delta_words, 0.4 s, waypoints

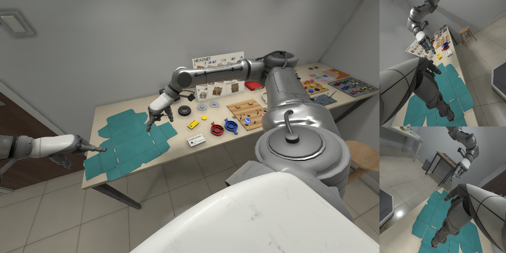R -134 445 388, -11 99 -8, -82 -14 -56, 73, tips 9 -10 133, 17 112 134, 7 47 81, -11 44 72. L -388 445 218, 11 99 8, -82 14 -56, 73, tips 9 10 133, 16 -112 134, 6 -47 80, -10 -43 72. Base. Camera 627, 0 76 65, 100 0 0

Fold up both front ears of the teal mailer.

R left 1 down 15 tipaway 0 close 13t502509501i500488502m500500500r500500500 L down 15 close 10t502491501i500507501m500500500r500500500 B500500500
